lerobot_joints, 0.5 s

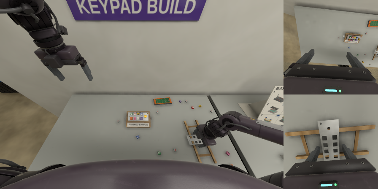R joints 77 86 -118 118 -53 -18 21, 289 -371 22, 0 0 -100, -100 -9 0, 74. L joints -17 141 35 108 -78 48 137, 431 275 432, 0 0 -100, 0 -100 0, 110. Torso joints 850. Base. Head 0 51. Camera 130 -1 695, 62 0 -78, 0 -100 0
{"right_j1.pos": 77.4, "right_j2.pos": 85.7, "right_j3.pos": -118.3, "right_j4.pos": 117.6, "right_j5.pos": -52.6, "right_j6.pos": -18.5, "right_j7.pos": 20.9, "right_grip.pos": 67, "left_j1.pos": -16.9, "left_j2.pos": 141.1, "left_j3.pos": 34.5, "left_j4.pos": 108.2, "left_j5.pos": -78.1, "left_j6.pos": 47.6, "left_j7.pos": 137.3, "left_grip.pos": 100, "t1.pos": 850.3, "forward.pos": 0.0, "left.pos": 0.0, "turn_left.pos": 0.0, "pan.pos": 0.0, "tilt.pos": 51.3}

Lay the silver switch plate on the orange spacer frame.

{"right_j1.pos": 77.4, "right_j2.pos": 85.7, "right_j3.pos": -118.3, "right_j4.pos": 117.5, "right_j5.pos": -52.7, "right_j6.pos": -18.5, "right_j7.pos": 20.9, "right_grip.pos": 49, "left_j1.pos": -17.0, "left_j2.pos": 141.2, "left_j3.pos": 34.5, "left_j4.pos": 108.2, "left_j5.pos": -78.1, "left_j6.pos": 47.6, "left_j7.pos": 137.3, "left_grip.pos": 100, "t1.pos": 850.4, "forward.pos": -0.1, "left.pos": -0.1, "turn_left.pos": 0.0, "pan.pos": 0.1, "tilt.pos": 51.3}
